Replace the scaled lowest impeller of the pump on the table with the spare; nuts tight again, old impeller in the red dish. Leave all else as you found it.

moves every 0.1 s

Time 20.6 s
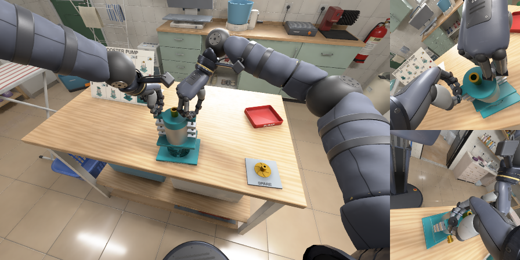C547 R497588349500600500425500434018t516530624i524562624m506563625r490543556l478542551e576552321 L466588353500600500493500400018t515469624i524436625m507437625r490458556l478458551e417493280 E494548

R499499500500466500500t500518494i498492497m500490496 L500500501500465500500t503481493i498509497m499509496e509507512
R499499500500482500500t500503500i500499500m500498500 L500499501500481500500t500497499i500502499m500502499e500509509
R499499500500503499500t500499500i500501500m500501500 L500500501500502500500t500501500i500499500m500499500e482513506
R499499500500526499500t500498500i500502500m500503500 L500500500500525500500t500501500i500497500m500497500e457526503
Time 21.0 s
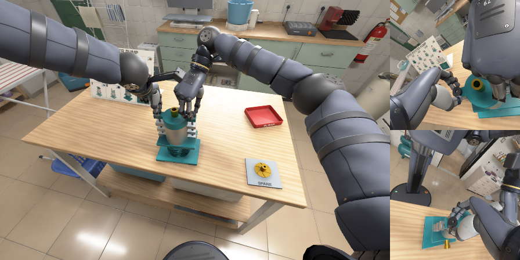C547 R497588349500600500435500424022t516528624i525564625m506565625r490543556l478542551e568551322 L466588353500600500508500400022t515472624i524435625m507436625r490458556l478458551e416497284 E494548

R500500500500540500500t500498499i500504499m500504499 L499500500499540500500t500502500i500496500m500496500
R500500500500541500500t500495500i500506500m500505500r500499501l500499501 L499500500500542500500t500506500i500493500m500494500r500501501l500501501e455533498
R501500500500538500500i500506500r500499502l501497503 L501499500501538499500i500493500m500494500r501503503l500500503e458542501
R501500499500537501500t499497500i499504501r500498506l501498505 L501500500500536499500i500497501m500497501r500501506l500501504e461552504
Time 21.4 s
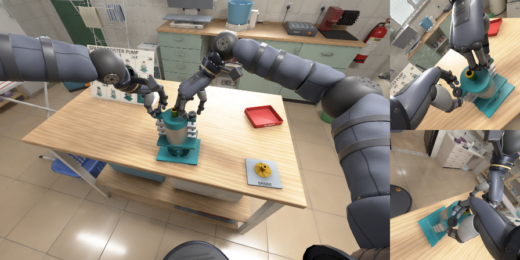C547 R497588349500600500403500474032t516523624i525570625m506570625r490542557l478540553e583551318 L466587353500600500450500413034t515477624i524428625m507429625r490460558l478459553e396512284 E494548

R500500499500536501500t499499500r500499504l500499503e527487488 L499501500500536500500t500501500i499501500m500499500r500501505l501503504e470557507
R499499500500536500500r500497504l500500502e521479489 L499500500500537500500l501502505e480557509
R500500500500537500500r500498503l500500503 L499500500500537500500r500500502e490554511
R501500500500539500500r500499503 L499500500500539500500r500500502e501551515
